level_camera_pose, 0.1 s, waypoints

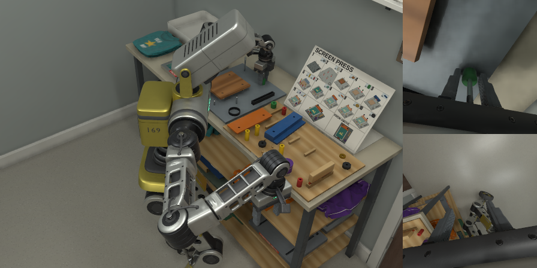R 179 995 767, 0 100 0, -87 0 -50, 60. L 294 1218 1765, 0 100 0, 65 0 76, 34. Base. Camera 2051, 0 66 75, 100 1 0
R545749442500600500413500450060 L574804691500600500565500576034 B500500500

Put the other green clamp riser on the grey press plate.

L574802691500600500566500575034 B500500499
